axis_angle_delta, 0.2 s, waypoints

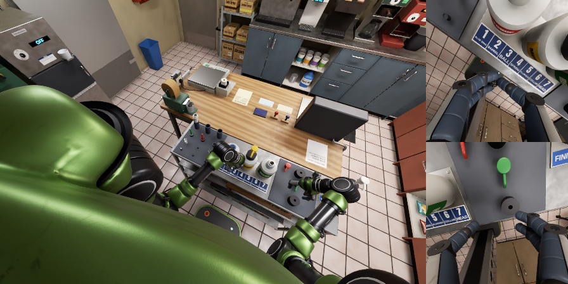R 446 -289 146, 0 -2 -100, -12 -99 2, 63, tips 0 -40 146, 12 40 147, -12 40 147. L 395 69 154, -1 2 -100, 54 -84 -2, 0, tips 0 8 145, 12 -6 146, -12 -12 147. Base. Camera 91 32 933, 44 24 -86, 48 -88 0

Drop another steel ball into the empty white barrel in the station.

right position: -0.9 -3.6 -4.6; rotation: 0.02 0.03 -1.00 1.7; gripper: 6.3; thumb: 0.0 0.0 0.0; index: 0.0 0.1 0.0; middle: 0.0 0.0 0.0
left position: 2.6 -6.2 1.8; rotation: -1.00 -0.07 0.02 0.5; thumb: 0.0 -0.6 -0.2; index: 0.0 0.2 -0.1; middle: 0.0 0.8 -0.3
base: 0.0 0.0 0.0
